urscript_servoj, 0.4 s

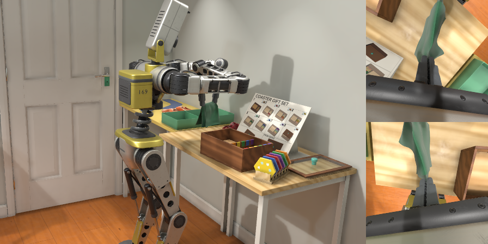R joints 88 15 -79 118 81 -99 81, 341 15 227, 20 7 -98, 33 -94 0, 2. L joints 87 20 -78 81 98 -103 -97, 454 58 226, -20 -6 -98, -34 94 1, 2. Torso joints 434. Base. Camera -922 -1793 686, 52 82 -25, 85 -53 4
servoj([1.5297, 0.2595, -1.3831, 2.0535, 1.4063, -1.7206, 1.4181]) # right
rq_move(250) # right
servoj([1.5260, 0.3534, -1.3627, 1.4127, 1.7084, -1.7928, -1.7008]) # left
rq_move(250) # left
set_torso([0.434])
set_base([0.000, 0.000, 0.0000])

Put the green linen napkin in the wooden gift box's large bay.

servoj([1.5462, 0.7183, -1.2119, 2.2035, 1.6408, -1.6985, 0.6191]) # right
rq_move(246) # right
servoj([1.6106, 0.2649, -1.3441, 1.4733, 1.7796, -1.7097, -1.0175]) # left
rq_move(243) # left
set_torso([0.432])
